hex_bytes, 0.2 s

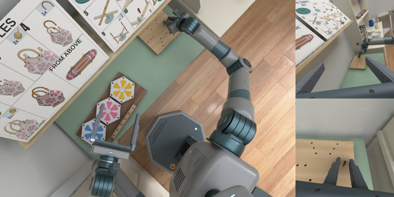R 110 1147 536, -38 79 48, 78 0 62, 28. L -110 723 -16, 18 29 94, 92 27 -27, 128. Camera 1201, -1 100 5, 100 1 0

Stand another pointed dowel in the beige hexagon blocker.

80E7FE79C800800800C88800800800800800800000
